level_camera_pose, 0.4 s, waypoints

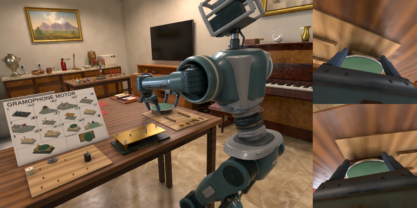R 76 429 1422, -25 94 -23, 66 -1 -75, 96. L -44 427 1316, 25 94 22, -67 0 75, 96. Base. Camera 1272, -2 28 96, 100 6 0
R519607605475594477566499425096 L489607579525594522433500575096 B500500500

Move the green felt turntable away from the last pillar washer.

R528606591475594477566499424096 L501605563525594522434500575096
